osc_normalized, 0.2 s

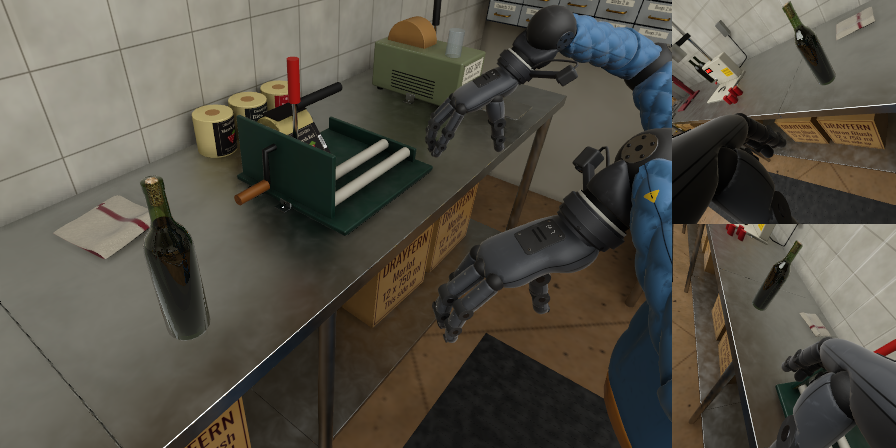R 339 -453 253, 0 0 -100, 100 0 0, 96, tips 17 -13 122, 29 106 123, 6 107 125, -18 107 121. L 425 -85 242, 0 0 -100, -100 0 0, 96, tips 17 13 122, 29 -106 123, 6 -107 125, -18 -107 121. Camera 650 265 646, -9 -79 -61, -100 9 2

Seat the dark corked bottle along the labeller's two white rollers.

[0.003, -0.001, -0.100, 0.000, 0.000, 0.000, -1.00, 0.000, 0.000, 0.000, 0.000, 0.000, 0.000, 0.000, 0.000, 0.000, 0.000, 0.000, 0.000, 0.004, -0.001, -0.104, 0.000, 0.000, 0.000, -1.00, 0.000, 0.000, 0.000, 0.000, 0.000, 0.000, 0.000, 0.000, 0.000, 0.000, 0.000, 0.000]
